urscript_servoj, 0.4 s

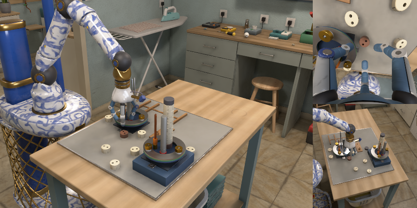R joints -35 22 -29 110 13 52 108, 469 75 923, -2 -1 -100, -32 -95 1, 52, tips 0 -37 147, 28 16 146, -28 16 147. Torso joints 486. Base. Camera 1227 -717 1538, -53 72 -45, 80 60 1
servoj([-0.6062, 0.3779, -0.5094, 1.9204, 0.2237, 0.9160, 1.8882])
rq_move(162)
set_thumb([0.000, -0.037, 0.147])
set_index([0.028, 0.016, 0.146])
set_middle([-0.028, 0.016, 0.147])
set_torso([0.486])
set_base([0.000, 0.000, 0.0000])

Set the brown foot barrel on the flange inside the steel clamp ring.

servoj([-0.6047, 0.4172, -0.5136, 1.9341, 0.2595, 0.8745, 1.9449])
rq_move(194)
set_thumb([0.000, -0.026, 0.144])
set_index([0.018, 0.010, 0.144])
set_middle([-0.018, 0.010, 0.144])
set_base([0.000, 0.000, -0.0001])
